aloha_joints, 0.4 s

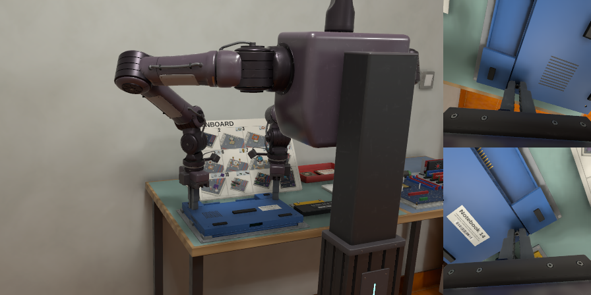R joints 75 17 -106 98 -72 -17 108, 374 -23 45, 0 -1 -100, 89 -46 1, 7. L joints 87 60 -122 112 -58 -14 -118, 374 274 46, 0 0 -100, -97 -24 0, 7. Torso joints 803. Base. Camera -911 690 570, 90 -36 -24, -36 -93 2
[1.519, 1.047, -2.127, 1.952, -1.010, -0.239, -2.055, 0.07, 1.310, 0.294, -1.849, 1.706, -1.256, -0.301, 1.880, 0.07, 0.803, 0.000, 0.000, 0.000]

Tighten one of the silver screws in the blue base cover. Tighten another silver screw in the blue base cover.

[1.581, 1.022, -2.213, 1.953, -0.969, -0.219, -2.841, 0.16, 1.269, 0.306, -1.803, 1.698, -1.280, -0.332, 2.660, 0.20, 0.803, 0.000, 0.000, 0.000]
